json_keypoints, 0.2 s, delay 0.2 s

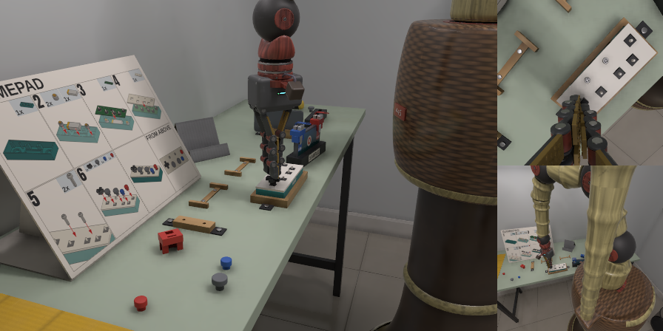R 488 115 71, -1 0 -100, -93 -36 1, 0. Base. Camera 587 939 382, -6 -94 -35, -100 6 0
{"arm": {"points": [488.7, 115.5, 190.9, 497.2, 118.7, 70.8, 478.5, 111.6, 71.0]}, "base": [0.0, 0.0, 0.000]}

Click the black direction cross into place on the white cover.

{"arm": {"points": [487.7, 115.2, 174.0, 496.1, 118.4, 54.0, 477.4, 111.3, 54.1]}, "base": [-0.1, -0.2, 0.000]}
